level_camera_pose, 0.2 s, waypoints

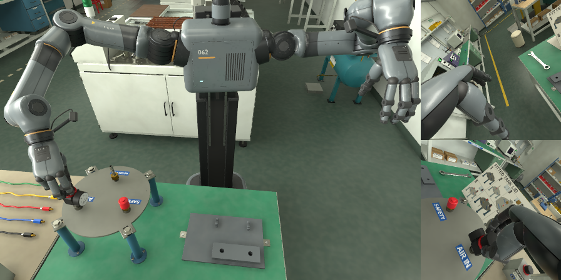R -406 547 440, 1 100 1, 38 0 -92, 27, tips 17 25 124, 25 68 126, 6 69 124, -14 42 56. L 398 330 512, 0 100 0, -5 0 100, 96, tips 17 13 122, 29 -106 123, 6 -107 125, -18 -107 121. Base. Camera 802, -1 65 76, 100 1 0
R399637360501600501538500408027t500500500i500500500m500500500r500500500 L600583378500600500495500600096t500500500i500500500m500500500r500500500 B500500500

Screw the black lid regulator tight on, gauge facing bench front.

R399637360500600501566500425032t500496500i500503500m500503500r500499500 L599583378
